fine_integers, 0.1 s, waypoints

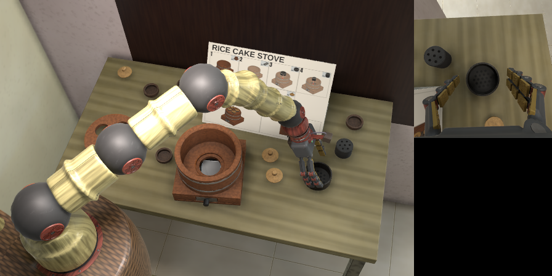R 688 -409 848, 6 -40 -91, -96 -26 5, 110. Base. Camera -135 -641 2368, 41 34 -85, 53 -84 -8
68839,-40909,84837,22447,-17033,4253,11010,0,0,0

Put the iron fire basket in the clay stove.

68977,-41063,82653,22406,-17136,4233,11010,-2,36,0
